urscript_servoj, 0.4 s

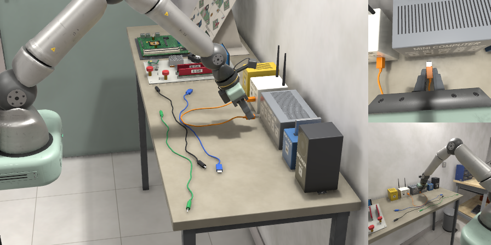R joints -10 42 -5 94 -3 15 11, 706 70 55, 49 0 -87, 0 -100 0, 14. Torso joints 531. Base. Camera 269 -1555 893, 13 88 -46, 99 -15 -2
servoj([-0.1816, 0.7322, -0.0798, 1.6334, -0.0537, 0.2680, 0.1845])
rq_move(223)
set_torso([0.531])
set_base([0.000, 0.000, 0.0000])

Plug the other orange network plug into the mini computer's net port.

servoj([-0.1596, 0.7438, -0.0582, 1.6058, -0.0536, 0.2898, 0.1663])
rq_move(255)
